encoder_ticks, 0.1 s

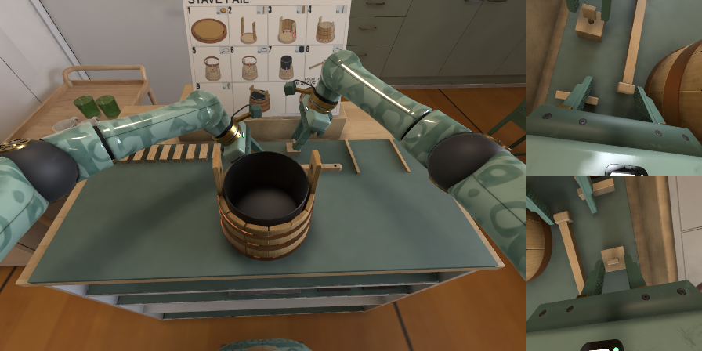R joints 79 18 -62 55 111 -102 -27, 634 -114 53, 0 34 -94, 100 0 0, 34. L joints 83 19 -86 69 119 -67 -30, 577 -8 28, 0 -57 -82, -100 0 0, 70. Torso joints 275. Base. Camera 168 -2 483, 62 -2 -78, -3 -100 0
2952,2248,1339,2671,3307,886,1737,34,2988,2260,1072,2835,3399,1286,1708,70,275,0,0,2048

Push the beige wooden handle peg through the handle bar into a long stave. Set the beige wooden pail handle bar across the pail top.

2952,2249,1339,2671,3306,886,1738,34,2987,2260,1072,2834,3398,1287,1707,70,275,0,0,2048
